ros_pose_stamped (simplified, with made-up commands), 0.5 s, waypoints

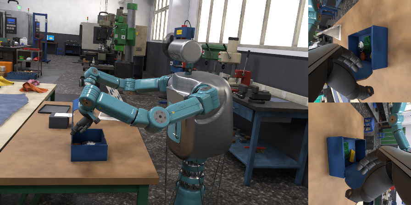R 617 -225 185, 55 24 -80, -44 90 -3, 50, tips 15 14 124, 21 79 125, 4 79 126. L 660 203 175, 52 -23 -82, 54 84 10, 50, tips 15 -14 124, 21 -79 125, 4 -79 125. Base. Camera 713 1451 577, -29 -94 -20, -96 27 9
right_pose: {position: {x: 0.6172, y: -0.2251, z: 0.1853}, orientation: {x: -0.217, y: 0.924, z: 0.056, w: 0.311}}
right_gripper: {position: 0.0503}
right_thumb: {thumb_x: 0.0151, thumb_y: 0.0138, thumb_z: 0.1244}
right_index: {index_x: 0.0210, index_y: 0.0791, index_z: 0.1255}
right_middle: {middle_x: 0.0041, middle_y: 0.0792, middle_z: 0.1257}
left_pose: {position: {x: 0.6602, y: 0.2030, z: 0.1747}, orientation: {x: 0.283, y: 0.911, z: -0.035, w: 0.297}}
left_gripper: {position: 0.0496}
left_thumb: {thumb_x: 0.0153, thumb_y: -0.0145, thumb_z: 0.1242}
left_index: {index_x: 0.0213, index_y: -0.0787, index_z: 0.1250}
left_middle: {middle_x: 0.0043, middle_y: -0.0794, middle_z: 0.1252}
base: {forward: 0.0000, left: 0.0000, turn_left: 0.000}

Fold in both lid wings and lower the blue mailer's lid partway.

right_pose: {position: {x: 0.6560, y: -0.2103, z: 0.1736}, orientation: {x: -0.269, y: 0.915, z: 0.031, w: 0.298}}
right_gripper: {position: 0.0508}
right_thumb: {thumb_x: 0.0155, thumb_y: 0.0139, thumb_z: 0.1244}
right_index: {index_x: 0.0208, index_y: 0.0790, index_z: 0.1256}
left_pose: {position: {x: 0.6601, y: 0.2034, z: 0.1743}, orientation: {x: 0.283, y: 0.911, z: -0.036, w: 0.297}}
left_gripper: {position: 0.0502}
left_thumb: {thumb_x: 0.0151, thumb_y: -0.0149, thumb_z: 0.1244}
left_index: {index_x: 0.0212, index_y: -0.0788, index_z: 0.1251}
left_middle: {middle_x: 0.0043, middle_y: -0.0792, middle_z: 0.1253}
base: {forward: 0.0000, left: -0.0002, turn_left: 0.000}
